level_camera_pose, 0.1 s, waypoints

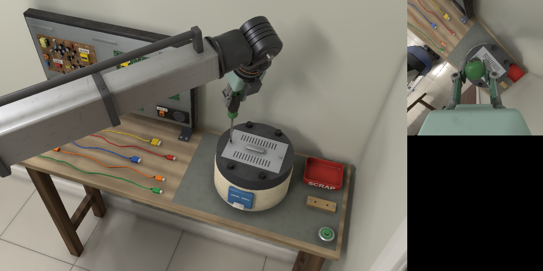R 74 671 749, -15 94 32, 90 0 43, 32. Base. Camera 986, 0 73 68, 100 0 0
R519668437485594532590500543032 B500500500

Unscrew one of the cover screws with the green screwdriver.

R519669437473594522562500578000
